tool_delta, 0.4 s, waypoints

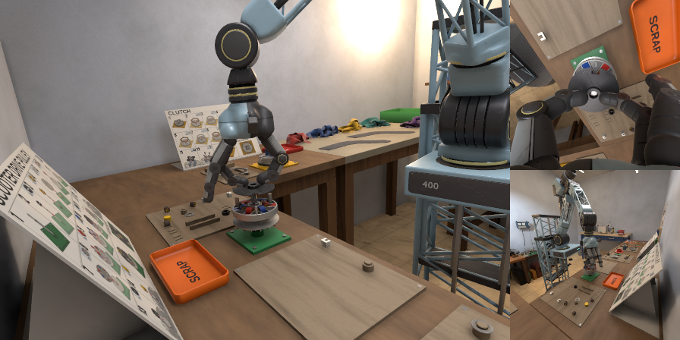R -24 198 629, 0 100 0, -99 0 -11, 17, tips 0 -23 158, 30 95 176, 0 17 160, -30 94 176. Base. Camera 321, -2 26 97, 100 9 0

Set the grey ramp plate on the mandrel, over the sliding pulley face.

R500500529500500500485t500506496m500489495r500500500 B500500500
